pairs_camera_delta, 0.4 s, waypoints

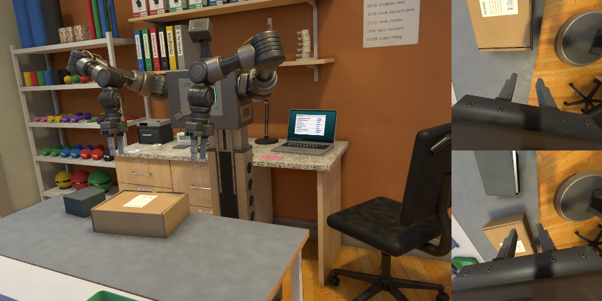R -429 7 1454, 9 99 7, 37 -10 92, 40. L -96 21 1298, -6 99 14, 54 -8 83, 40. Base. Camera 546, -7 -97 -24

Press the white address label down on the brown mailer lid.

R: position x=-2 y=+1 z=+0 rotation rx=+0.1 ry=+0.0 rz=-0.1 | L: position x=+0 y=+1 z=+0 rotation rx=+0.3 ry=+0.2 rz=-0.4 | base forward=+0 left=+0 turn_left=+0.0
